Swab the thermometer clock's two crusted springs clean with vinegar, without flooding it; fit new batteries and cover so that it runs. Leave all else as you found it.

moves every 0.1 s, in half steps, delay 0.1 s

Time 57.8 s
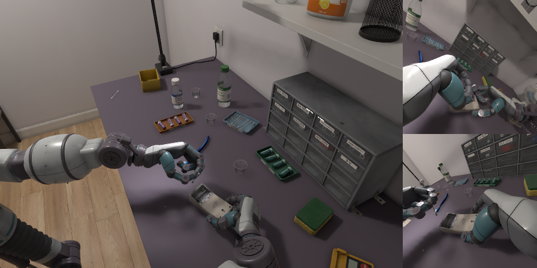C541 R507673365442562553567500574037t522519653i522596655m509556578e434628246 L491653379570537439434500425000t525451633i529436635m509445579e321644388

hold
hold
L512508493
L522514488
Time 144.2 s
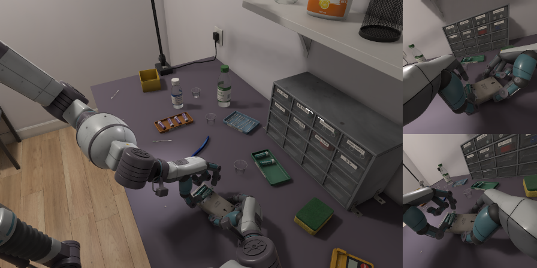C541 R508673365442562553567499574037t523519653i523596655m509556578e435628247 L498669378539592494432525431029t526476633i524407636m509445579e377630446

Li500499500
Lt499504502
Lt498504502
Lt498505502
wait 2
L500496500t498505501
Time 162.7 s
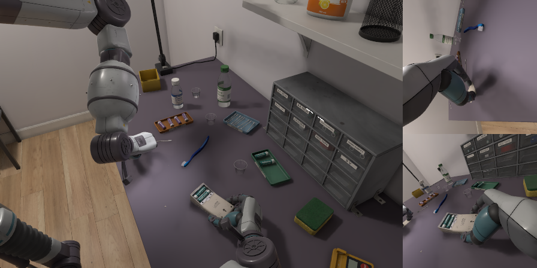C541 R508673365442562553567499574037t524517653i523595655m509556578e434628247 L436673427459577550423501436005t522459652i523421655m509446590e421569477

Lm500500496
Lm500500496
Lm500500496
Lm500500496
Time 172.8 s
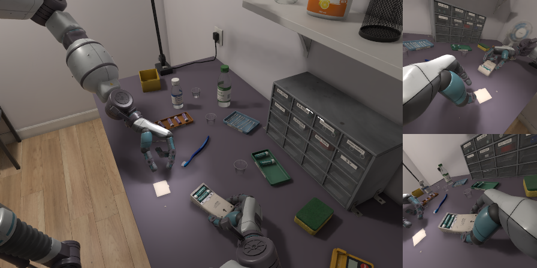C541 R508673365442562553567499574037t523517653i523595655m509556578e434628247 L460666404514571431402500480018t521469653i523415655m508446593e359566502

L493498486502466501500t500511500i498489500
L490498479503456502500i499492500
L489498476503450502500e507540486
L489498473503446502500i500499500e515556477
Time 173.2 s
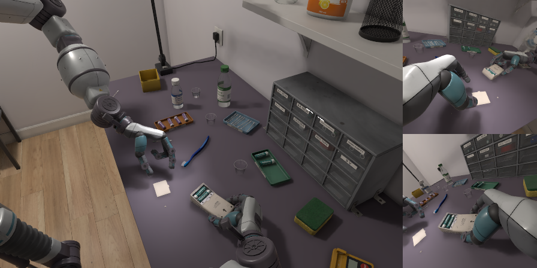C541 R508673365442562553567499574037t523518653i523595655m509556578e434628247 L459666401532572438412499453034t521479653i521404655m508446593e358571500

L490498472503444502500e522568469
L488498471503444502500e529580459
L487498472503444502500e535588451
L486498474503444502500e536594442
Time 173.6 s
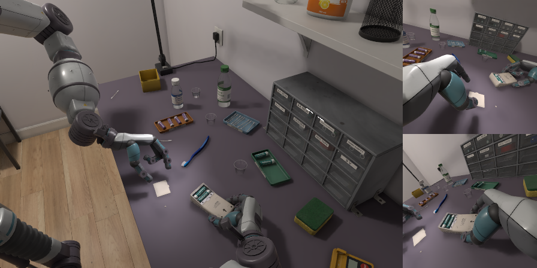C541 R508673365442562553567499574037t523518653i523595655m509556578e435629247 L458665397553573456437499422034t521480653i521404655m508446593e363586493

L486498474503442502500
L483500475503444502500e511610417
L481500478503444502500e487618403
L476500482503442502500e467620393
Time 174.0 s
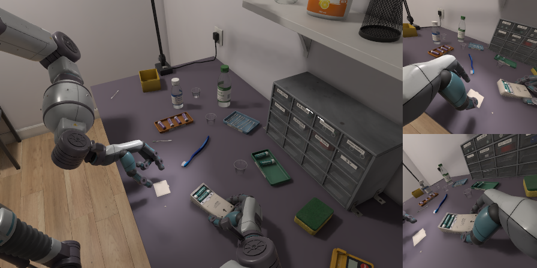C541 R508673365442562553567499574037t523517653i523595655m509556578e435628247 L455664393564574481472499404034t521480653i521404655m508446593e365607478

L475500484502444504500e458614384
L477502487501452503500e458592396
L479502491502460501500e464570412
L483502493502466501500e447566406
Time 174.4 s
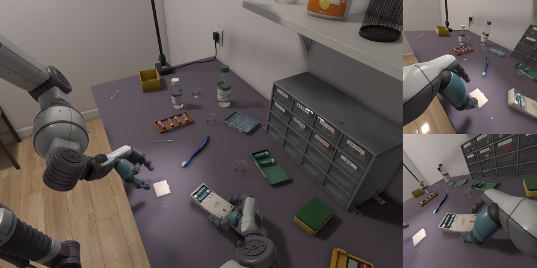C541 R508673365442562553567499574037t523518653i523595655m509556578e434628247 L450664392565576503506499400034t521480653i521404655m508446593e357626458

L484502492502468501500e419574380
L481504492502466501500e397574354
L480502494502468501500e406558355
L485500497503476499500e438534390
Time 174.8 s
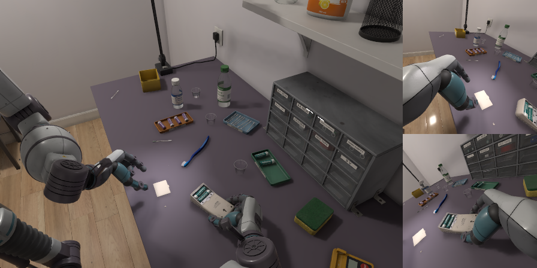C541 R508673365442562553567499574037t523518653i523595655m509556578e434629247 L445665391561577517528499404034t521480653i521404655m508446593e339640431

L493502500501484498500e467518433
L497502501501492498500
L500502500
hold
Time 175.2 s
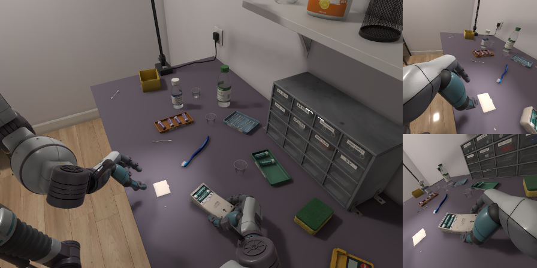C541 R508673365442562553567499574037t523517653i523595655m509556578e434628247 L444665391560577522535500406034t521480653i521404655m508446593e335642423

hold
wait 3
L510504499e500504486
L523508498e499508468
L540514493e501514443
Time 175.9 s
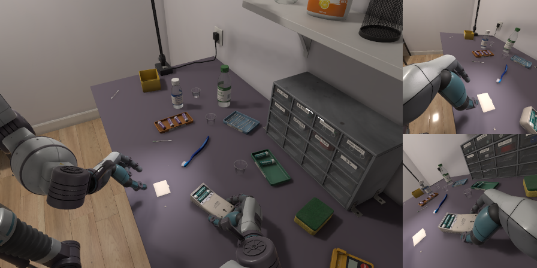C541 R508673365442562553567499574037t523517653i523595655m509556578e434629247 L446665391560576522535500406034t521480653i521404655m508446593e335643420

L554518490e502518420
L558520488500498500500e504518407
L554522490e512514427
L537520495
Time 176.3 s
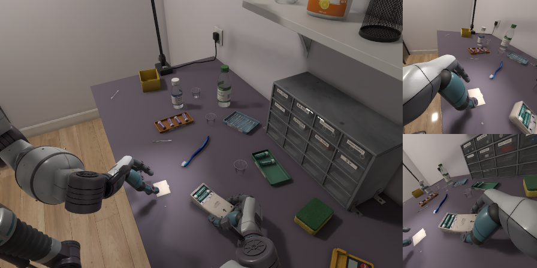C541 R508673365442562553567499574037t523518653i523595655m509556578e434628247 L456669389560577523536500407034t521480653i521404655m508446593e336646403

L514522500
L503518499
L500516500
L500510500
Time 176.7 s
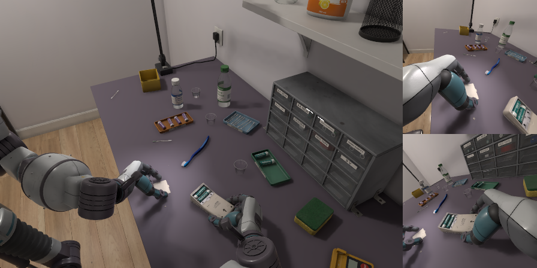C541 R508673365442562553567499574037t523518653i523595655m509556578e435628247 L459673389560576523536500407034t521480653i522404655m508446593e337647402

L500510500
hold
hold
L501506498t499497500i499503500
L501502498t499493500i500507500
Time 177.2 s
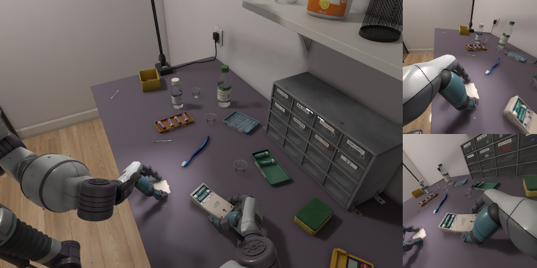C541 R508673365442562553567499574037t523518653i523595655m509556578e434629247 L459673389560576523536500407034t523479653i522404655m508446593e337647402

Lt499490500i500510500
Lt499489500i501512500
Lt499500500i500502500
Lt499496499i500506499m500500498
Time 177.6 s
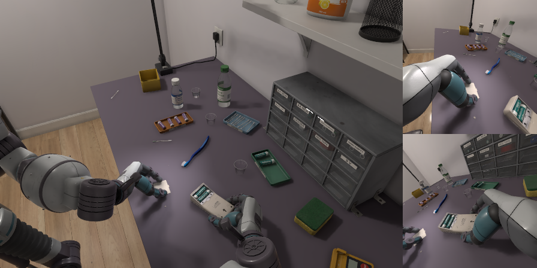C541 R508673365442562553567499574037t523518653i523595655m509556578e434629247 L459673389560576523536500407019t523470653i523415655m508446593e337647402

Lt499491498i501510498m500501496
Lt499488498i501512498
Lt500489498m500500496
Lm500500496
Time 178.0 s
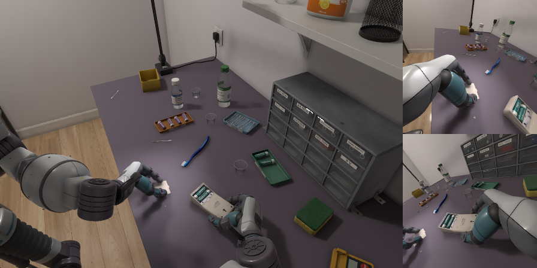C541 R508673365442562553567499574037t523518653i523595655m509556578e435629247 L459673389560576523536500407017t522469653i523416655m509446589e337647402

Lm500500496
Lm500500496
hold
Lm500500496
hold
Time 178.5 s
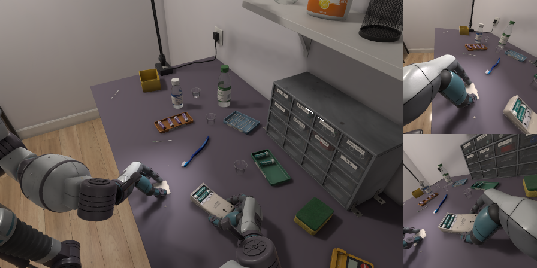C541 R508673365442562553567499574037t523517653i523595655m509556578e435629247 L459673389560576523536500407018t523469653i523416655m509446584e337647402

Lm500500496
hold
L500496500
L500486500m500498499
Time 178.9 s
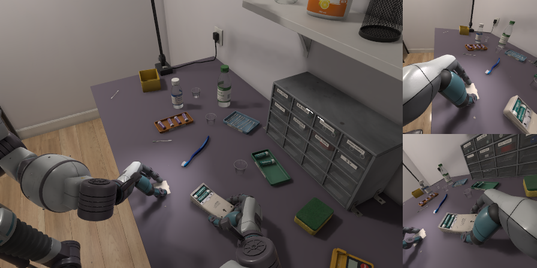C541 R508673365442562553567499574037t523518653i523595655m509556578e435629247 L459673389560576523536500407018t522469653i523416655m509446580e337647402

L502470501t500491498i501509498m500498499
L504458501500504500500t500495499i501505499e511500509
L518458498499518504500t500496499i501504499m500500501e516498527
L534468496499532509500e510496525
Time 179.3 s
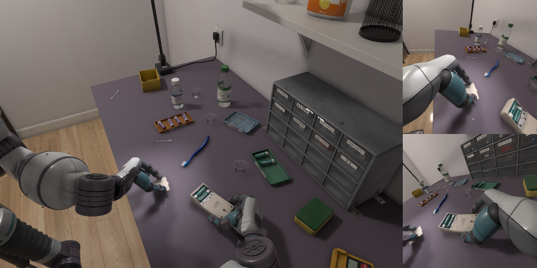C541 R508673365442562553567499574037t523518653i523595655m509556578e435629247 L460666388560577521533500406019t522469653i523416655m509444579e338647404

L547476495498544511500m500501502e502496523
L550482492498550511500e509494542
L550486492498552511500t500494499i500506499e522492565
L553488492501552510500t500493499i500507498m500500499e533486577
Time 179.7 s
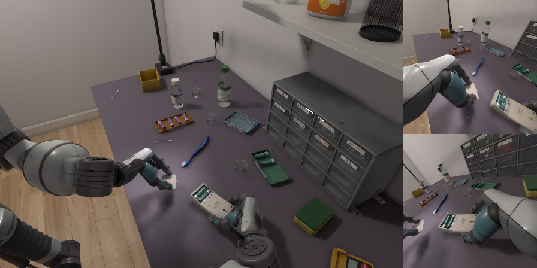C541 R508673365442562553567499574037t523518653i523595655m509556578e435628247 L469661386558582502503501400018t522469653i523416655m509445581e342645412

L555492493501552510500t500492498i501508498e538484577
L556492491501554510500t500491498i501509498m500499498e544480579
L554494490502554511500t501489498i502510498e547476578
L556494491502552511500e552472574
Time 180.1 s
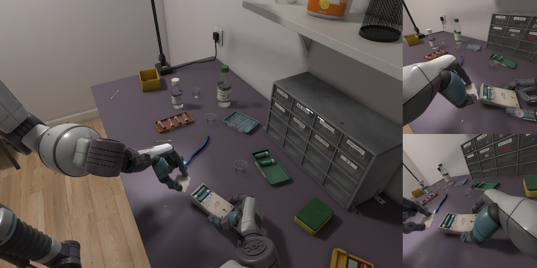C541 R508673365442562553567499574037t523518653i523595655m509556578e435628247 L480660383548586484466501406019t521469653i523417655m509444579e351642427

L552496493503548509500e552472567
L545500494502542508500e545474558
L532500495501532506500
L521498497501520503500
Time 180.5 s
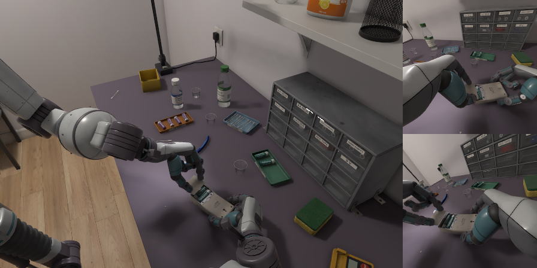C541 R508673365442562553567499574037t523518653i523595655m509556578e434628247 L490659381535590473439500421018t521469653i523416655m509444579e361637438

L508500498
L503502499500504500500t501492498i501509498
Lt500495499i500505499
Lt501496499i500504499m500500501
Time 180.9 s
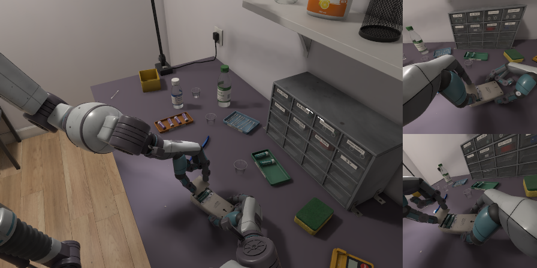C541 R508673365442562553567499574037t523518653i523595655m509556578e434628247 L491659381532590472433500425018t521469653i523416655m509444579e362636440

Lt500496499m500501502
hold
Lm500501502
hold
hold
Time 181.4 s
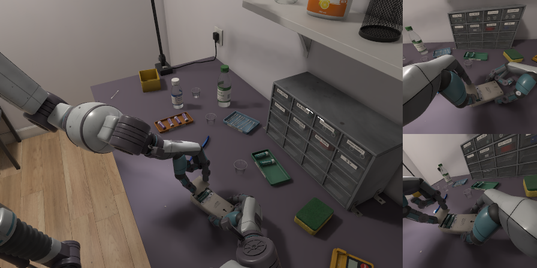C541 R508673365442562553567499574037t523518653i523595655m509556578e434628247 L491659381532590471433500425018t521469653i523416655m509445581e362636440

L506506494501500503500
L514512490502500504500
L519516486506500506500
L522518485506500506500
L515518491504500505500
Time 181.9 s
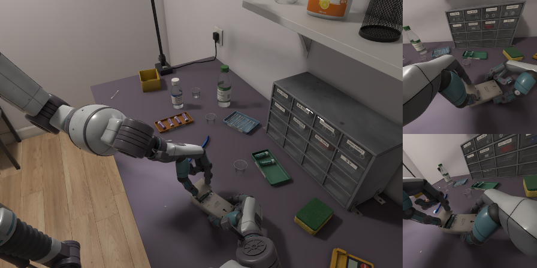C541 R508673365442562553567499574037t523518653i523595655m509556578e434628247 L494662379529592473433500425018t521469653i523416655m509445581e367637436

L505516496
L499514502
L499512502
L498510503
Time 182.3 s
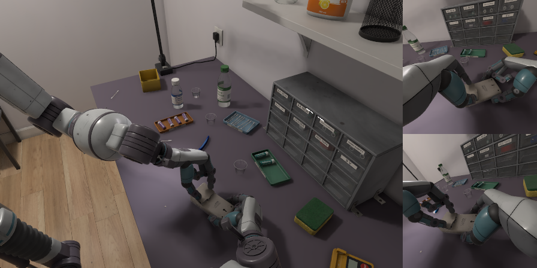C541 R508673365442562553567499574037t523518653i523595655m509556578e434628247 L495665378528593474433499425018t521469653i523416655m509445581e367637435

L499510502
L499506502
Lt500495499i500505499e503498507
Lt501494499i501506499m500499499
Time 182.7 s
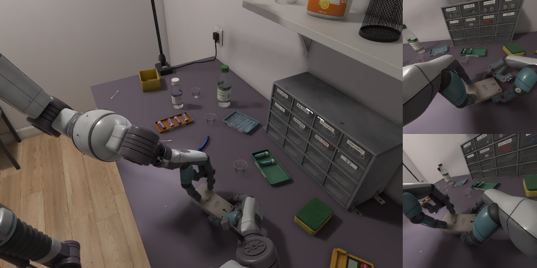C541 R508673365442562553567499574037t523518653i523595655m509556578e435628247 L495666378528592474433500425018t521469653i523416655m509445581e366637436

Lt501492499i501507498m500499498
Li501508498
L500504500t500496499i500504499m500501502
L500502500t500503500i499496500m500501508
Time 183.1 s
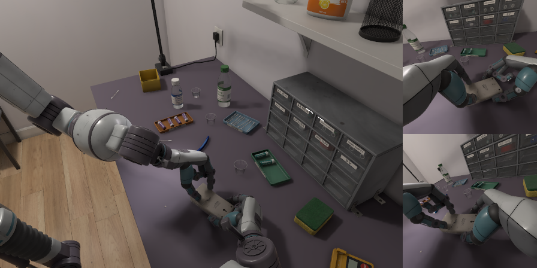C541 R508673365442562553567499574037t523518653i523595655m509556578e435628247 L495666378528592474433500425018t522469653i523416655m509444580e367637436

L500500500t499508500i498491500m500500509
L500498500t499509500i498490500m500500508
Lt499510500i498488500m500500503
Lt499509500i499496500m500500503
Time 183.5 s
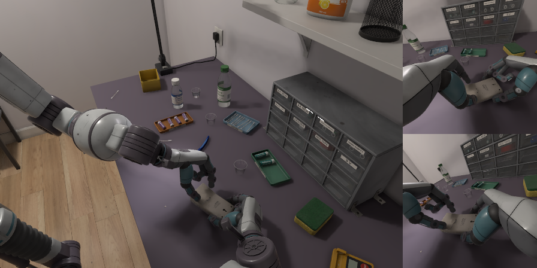C541 R508673365442562553567499574037t523518653i523595655m509556578e435628247 L495666378528593474433499425030t521477653i522407654m509445590e367637436

Lt500502500m500500503
Lt500499500i500502500
hold
Li500501500
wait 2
L500490500
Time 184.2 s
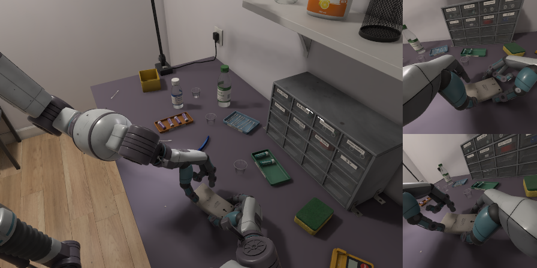C541 R508673365442562553567499574037t523518653i523595655m509556578e435628247 L495665378528593474433500425032t521478653i521406654m509445593e367637436

L500480500
L502474501
L502478501
L502486501
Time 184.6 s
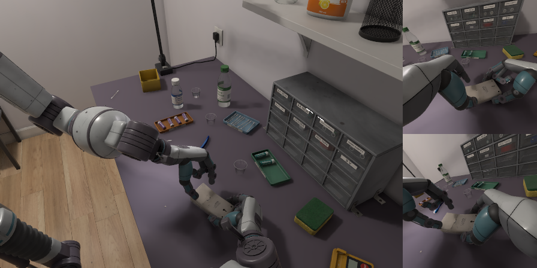C541 R508673365442562553567499574037t523518653i523595655m509556578e435628247 L495661378528593474433500425032t521478653i521406655m509445593e368637436

L500494500
hold
hold
L497498505504500505500t500499500i500501500
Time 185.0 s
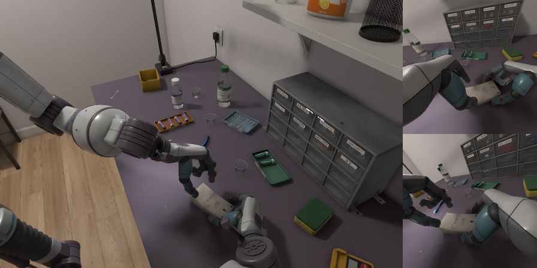C541 R508673365442562553567499574037t523518653i523595655m509556578e435628247 L494660378528593474433500425032t521478653i521406655m509445593e368637436

L490492508508500510500t500495500i500505500
L481484514513500516500t500492500i501508500
L475480520517500518500t500490500i501511500e528490511
L478482519515500517500t500490500i501511500
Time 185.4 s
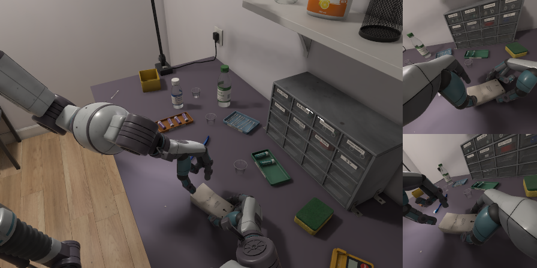C541 R508673365442562553567499574037t523518653i523595655m509556578e435628247 L490657381519597482434500425021t521471653i522413655m509445593e372636437

L486488515511500512500t500491500i501511500
L493496507506500509500t500491500i501504500
L499498502t500496500i501505500
Lt500498500
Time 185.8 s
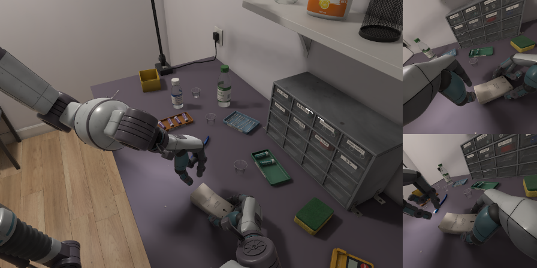C541 R508673365442562553567499574037t523518653i523595655m509556578e435629247 L488655384513598487434499425007t521461653i524422655m509445593e375635438

Li500501500
Lt500497499i500503499m500500499
Lt500500501i500501500m500500501
Lt500501500i500499500
Lt500497499i500503499m500500499
Lt500499500i500500501m499500500
Lt500497500i500502500m500500499
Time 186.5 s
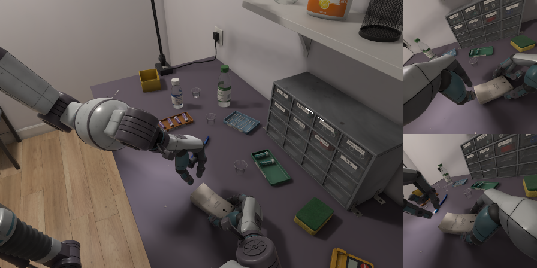C541 R508673365442562553567499574037t523518653i523595655m509556578e435629247 L488655383513598487434499425003t522459652i524426654m509445593e375635438

L501502498t501494499i501505499m500500497
L506508494t500500501i500499500m500500501
L513516487m500500501
L522526481t499503501i499496501
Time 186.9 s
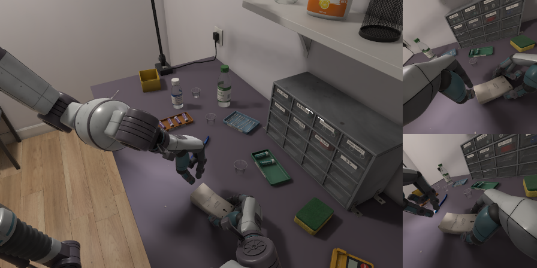C541 R508673365442562553567499574037t523518653i523595655m509556578e435629247 L489657383513598487434499425000t522456653i524428654m508445592e376635437

L527532477
L526532479
L518528483
L508524491e502500497
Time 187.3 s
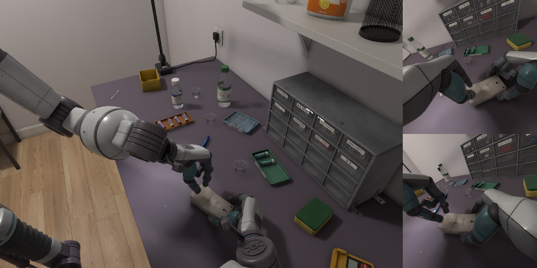C541 R508673365442562553567499574037t523518653i523595655m509556578e435629247 L494663378513598487434499425002t521458653i524425655m508445593e379637432

L501520498
L498518503
L495518504
L494524506
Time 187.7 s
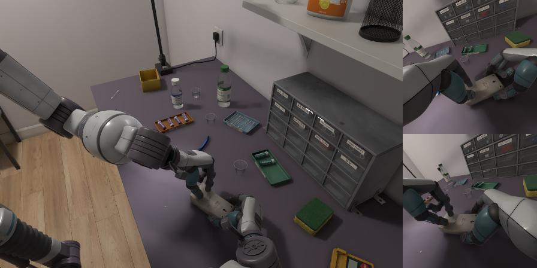C541 R508673365442562553567499574037t523518653i523595655m509556578e435628247 L495665378514598487434499425002t522458653i524426655m508445593e378636432

L494530506
L494534506
L493538507
L493540507
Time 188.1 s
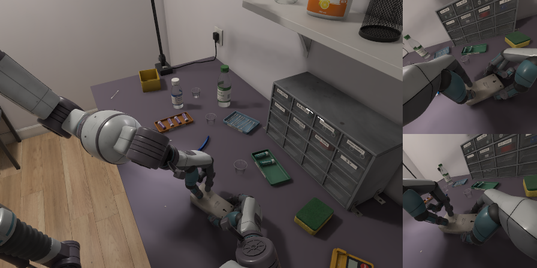C541 R508673365442562554568499574037t523518653i523596655m509556578e434628247 L494665378514598487433500425002t522458653i524426655m508445593e377636433

hold
Lt498500500
hold
Lt497501500i498500501
hold
L494538506
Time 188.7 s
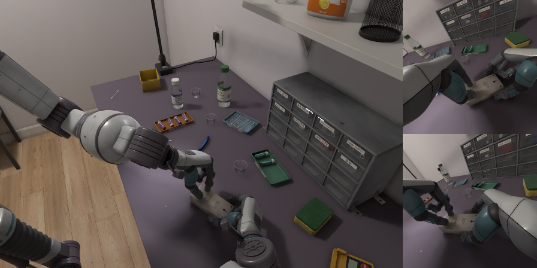C541 R508673365442562554568499574037t524519653i523596655m509556578e434628247 L494665378515598487433500425003t523459653i524426655m508445593e377637433

L495532504t497500500i498498500
L496522502t497499500
L499510502t497499500
L500496500i498498500
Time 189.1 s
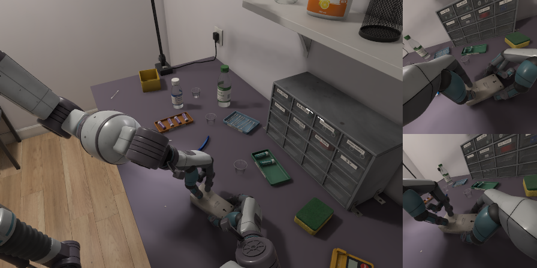C541 R508673365442562554568499574037t524518653i523596655m509556578e434629247 L494665378514598487433500425002t522458653i524426655m508445593e377637432

L497482505t497500500e507494507
L491470511500500500500i499499500
L480464520t501500500i500501500
L470468524t502500500
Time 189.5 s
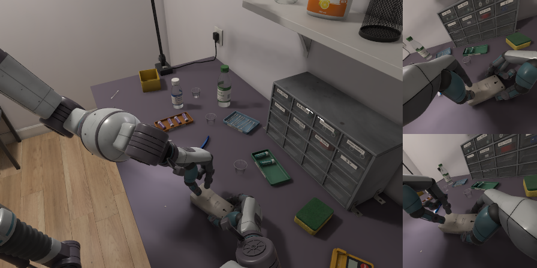C541 R508673365442562553567499574037t523518653i523596655m509556578e435629247 L493661379514598488434500425003t519458653i524424655m508445593e377636435

L473474523
L481484518
L490494508
L496502502
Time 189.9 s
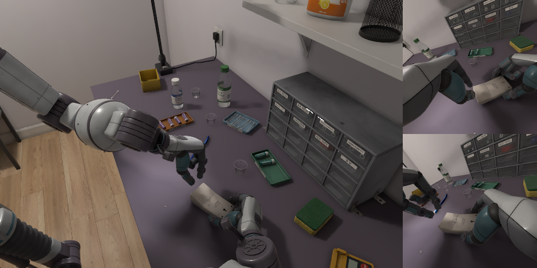C541 R508673366442562553567499574037t523518653i523596655m509556578e435628247 L488655384514598487434500425002t521458653i524425655m508445593e374635438

hold
hold
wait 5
L498506499
hold
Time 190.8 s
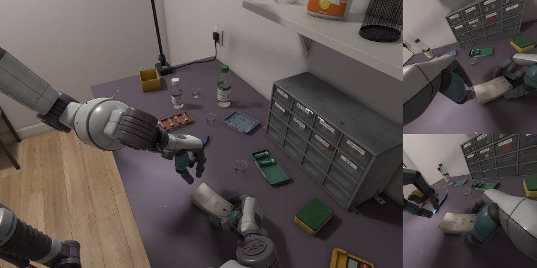C541 R508673365442562553567499574037t523518653i523596655m509556578e435628247 L488655384514598487434500425002t521458653i524425655m508445593e374635438

hold
hold
Rt500518498i501483498 L499504502497500498500t501503500i500497500
Rt500501500i500499500 L499504502493500493500t500507500i499493500
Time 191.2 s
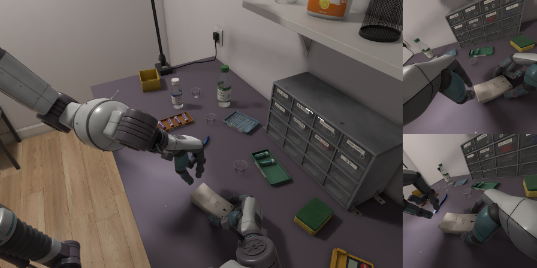C541 R508673365442562553567499574037t523518653i523596655m509556578e435628247 L488656384514598487434499425003t521459653i524425655m508445593e373635438

Rt500499500i500501500 L498508503487500484500t500510500i499490500e456500519
L495510504478500476500t500511500i499489500e433498526
Rt499500500i500501500 L494512506471500467500t500512500i498489499e409496529
R500504500t499500500i499502500 L494514506466498461500t500512500i498489499e394494526
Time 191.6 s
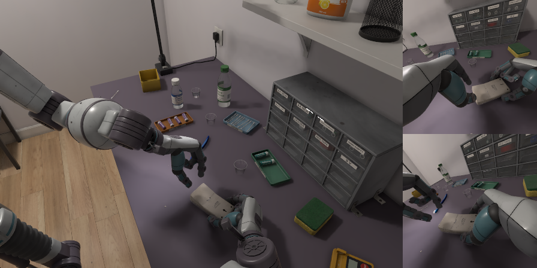C541 R508673365442562553567499574041t524515653i523597655m509556578e434628247 L488657384529592474433500425021t521471653i523413655m508445593e361635442

R501496498t499496500i499506500m500500501 L494516506462498459500t500512500i499489500
R503482495t498493500i498511500m500499506 L494516506462500459500t500512500i499488500
R508462491t499491500i499513500m500500507 L494516506464500457500t500512500i500488500
R512448486t499495500i500506500m500500507 L494518506464498457500t500512500i500489500
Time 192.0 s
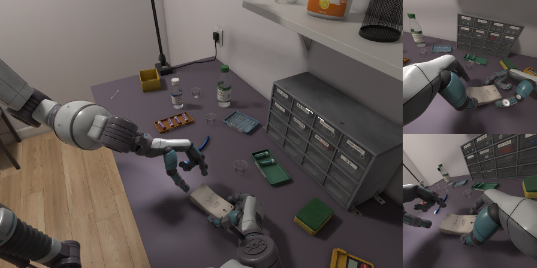C541 R509669364442562553568500574051t522509653i522607655m509555583e435627245 L488659384553571453433500426043t521485653i521399655m508445593e340634445

R513444473i500501500m500500507 L493518503467498462500i500492500e419506464
R515448459m500499506 L494516501472500470500i500496500e437510457
R517452444m500499506 L497510501481500478500e456512457
R517454437t500501500 L499508502488498485500e471510464
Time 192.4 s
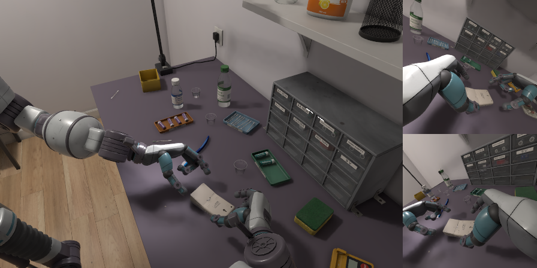C541 R512658357442562553568500574054t522507653i522608655m508555591e437623238 L488661384565548441433500426054t521493653i521391655m508445593e327635438

R518456433 Le485506478
R516460439 L500502500497500498500
R511474454
R507484471 L500502500
